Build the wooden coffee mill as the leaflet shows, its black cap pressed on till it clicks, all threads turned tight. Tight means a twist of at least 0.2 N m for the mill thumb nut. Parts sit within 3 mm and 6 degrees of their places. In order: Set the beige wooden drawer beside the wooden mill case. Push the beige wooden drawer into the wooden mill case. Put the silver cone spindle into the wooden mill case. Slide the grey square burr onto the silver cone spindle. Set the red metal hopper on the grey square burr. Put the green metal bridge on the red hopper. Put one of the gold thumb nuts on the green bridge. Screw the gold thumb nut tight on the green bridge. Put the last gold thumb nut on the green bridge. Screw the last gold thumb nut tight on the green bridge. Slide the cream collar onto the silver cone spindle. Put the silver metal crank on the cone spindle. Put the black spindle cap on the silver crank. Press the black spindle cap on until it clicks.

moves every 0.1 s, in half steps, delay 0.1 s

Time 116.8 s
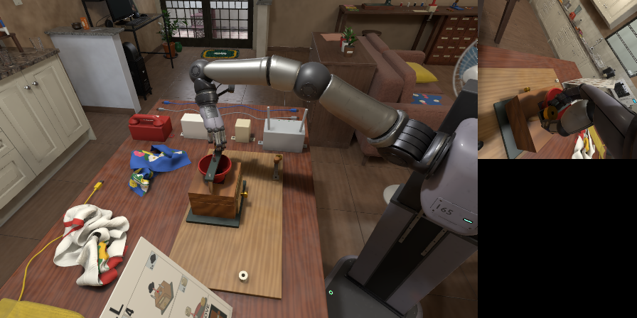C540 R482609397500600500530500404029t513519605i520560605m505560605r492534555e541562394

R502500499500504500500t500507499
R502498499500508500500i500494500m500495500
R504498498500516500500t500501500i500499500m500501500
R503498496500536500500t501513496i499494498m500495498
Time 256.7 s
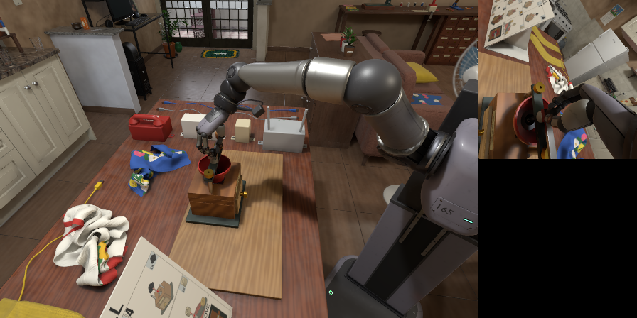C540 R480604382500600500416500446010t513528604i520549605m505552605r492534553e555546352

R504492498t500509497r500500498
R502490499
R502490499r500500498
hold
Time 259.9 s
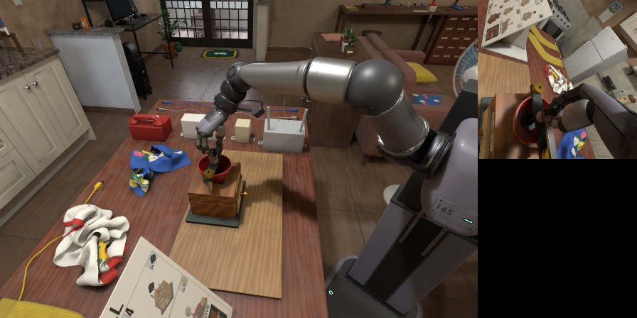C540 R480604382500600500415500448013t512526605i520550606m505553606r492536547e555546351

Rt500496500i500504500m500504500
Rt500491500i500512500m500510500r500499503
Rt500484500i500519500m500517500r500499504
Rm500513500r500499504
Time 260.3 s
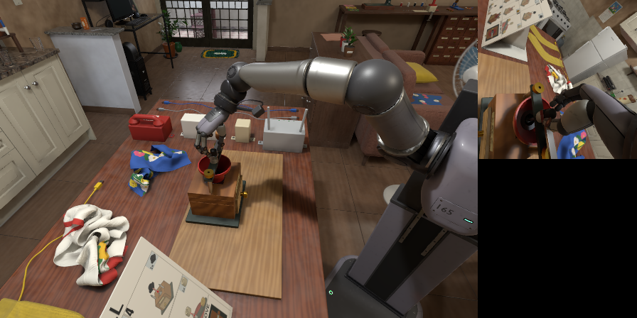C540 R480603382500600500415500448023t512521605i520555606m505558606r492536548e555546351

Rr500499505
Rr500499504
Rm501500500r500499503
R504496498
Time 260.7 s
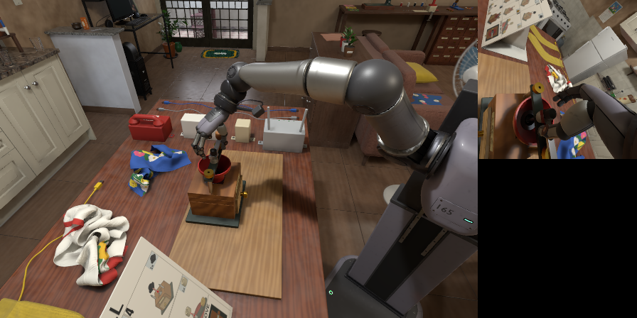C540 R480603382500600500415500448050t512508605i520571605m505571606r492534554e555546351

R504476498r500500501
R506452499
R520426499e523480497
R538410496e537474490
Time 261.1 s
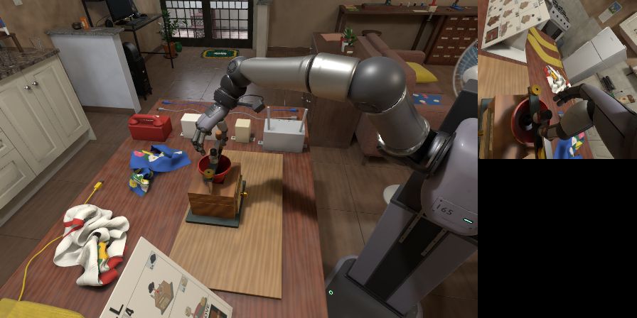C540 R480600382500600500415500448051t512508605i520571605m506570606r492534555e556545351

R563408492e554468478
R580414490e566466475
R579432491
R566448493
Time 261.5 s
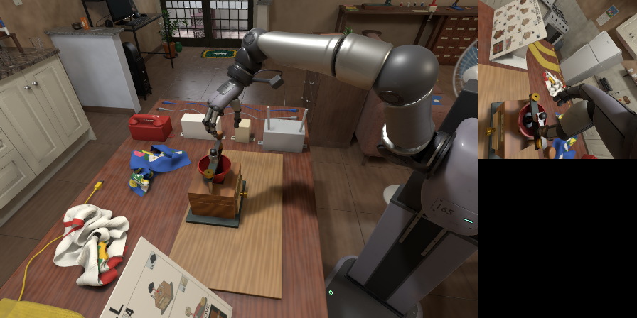C540 R491584381500600501415500448051t512508605i520571605m506570606r492534555e565540348

R540470495
hold
R506496499
hold
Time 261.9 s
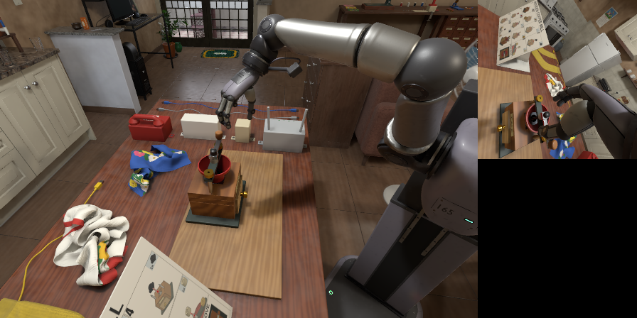C540 R497579380500600500415500448051t512508605i520571605m506570606r492534555e571537346

hold
hold
hold
hold
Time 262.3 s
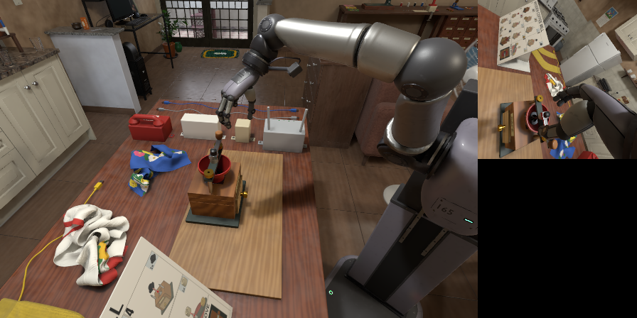C540 R497578380500600500415500448051t512508605i520571605m506570606r492534555e572537346

hold
hold
hold
hold
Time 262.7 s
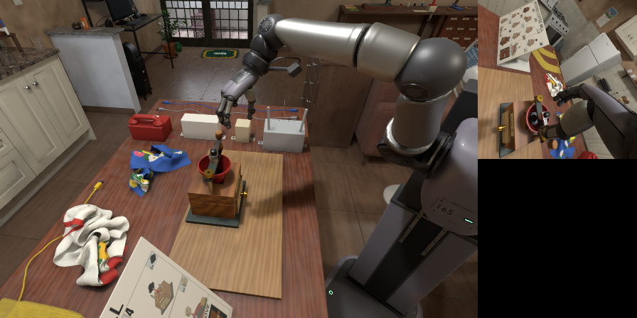C540 R497578380500600500415500448051t512508605i520571605m506570606r492534555e572537346

done
